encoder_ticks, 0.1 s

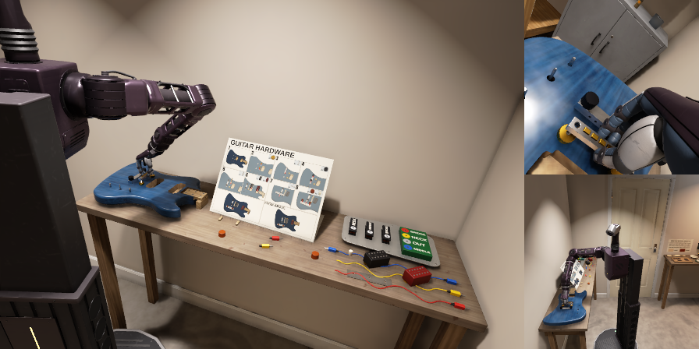R joints 83 39 -126 95 103 -15 -32, 458 -86 90, 0 0 -100, 32 95 0, 9, tips 13 27 105, 21 48 106, 6 49 105, -8 35 48, -18 34 44. Torso joints 838. Base. Camera -656 -513 657, 90 -5 -44, -2 -100 7
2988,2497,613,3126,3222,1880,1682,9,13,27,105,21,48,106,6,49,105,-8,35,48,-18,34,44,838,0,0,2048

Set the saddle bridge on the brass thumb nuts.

2988,2497,611,3127,3220,1882,1684,0,15,38,102,19,43,104,5,45,104,-8,35,49,-18,34,44,838,0,0,2048
